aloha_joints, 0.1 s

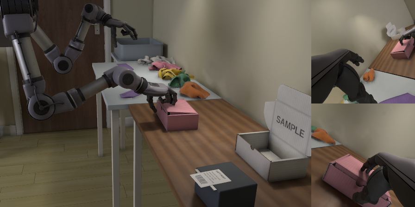R joints 3 13 110 11 -53 12, 559 -318 75, 38 10 -92, 92 -9 37, 63, tips 15 9 124, 24 85 126, 5 89 124, -11 41 64, -27 38 58. L joints 28 -1 127 36 -100 -17, 538 141 274, 30 -27 -91, -68 61 -41, 96, tips 15 12 123, 26 -105 124, 5 -107 125, -11 -40 66, -27 -37 59. Torso joints 408. Base. Camera 48 -1451 508, 37 87 -32, 92 -38 3
[0.482, -0.019, 2.219, 0.621, -1.742, -0.304, 1.00, 0.015, 0.012, 0.123, 0.026, -0.105, 0.124, 0.005, -0.107, 0.125, -0.011, -0.040, 0.066, -0.027, -0.037, 0.059, 0.052, 0.222, 1.926, 0.189, -0.934, 0.205, 0.65, 0.015, 0.009, 0.124, 0.024, 0.085, 0.126, 0.005, 0.089, 0.124, -0.011, 0.041, 0.064, -0.027, 0.038, 0.058, 0.408, 0.000, 0.000, 0.000]

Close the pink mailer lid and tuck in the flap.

[0.482, -0.019, 2.220, 0.621, -1.742, -0.304, 1.00, 0.015, 0.012, 0.123, 0.026, -0.105, 0.124, 0.005, -0.107, 0.126, -0.012, -0.040, 0.065, -0.027, -0.038, 0.059, 0.043, 0.217, 1.910, 0.189, -0.909, 0.200, 0.68, 0.015, 0.008, 0.125, 0.024, 0.085, 0.125, 0.005, 0.091, 0.124, -0.012, 0.040, 0.065, -0.027, 0.038, 0.058, 0.408, 0.000, 0.000, 0.000]
